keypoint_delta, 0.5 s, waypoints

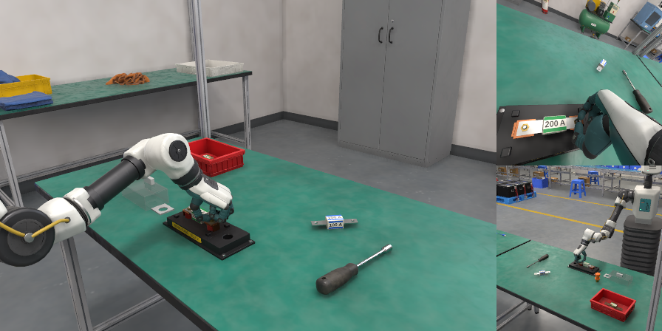R -103 472 887, -14 98 14, 98 11 19, 0, tips 17 36 106, 19 56 107, 6 45 65, -10 42 58, -22 41 53. Base. Camera 513, -1 35 94, 100 4 0

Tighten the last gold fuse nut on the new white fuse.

R498500502497499505506502494t500497500i500503500m500500501r500500500l500500500
